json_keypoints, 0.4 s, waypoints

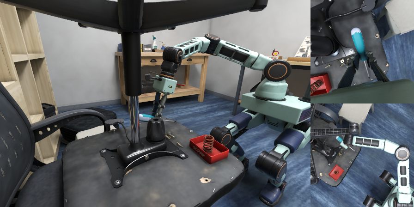R 646 -161 605, 29 -1 -96, -2 -100 1, 22. Base. Camera 942 390 886, -45 -83 -33, -88 47 0
{"arm": {"points": [611.3, -159.8, 719.5, 646.1, -140.6, 604.3, 645.2, -182.2, 604.7]}, "base": [0.0, 0.0, 0.000]}

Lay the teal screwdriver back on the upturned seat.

{"arm": {"points": [642.3, -163.1, 697.8, 651.5, -154.6, 578.0, 651.2, -174.6, 578.3]}, "base": [-0.1, 0.0, 0.000]}
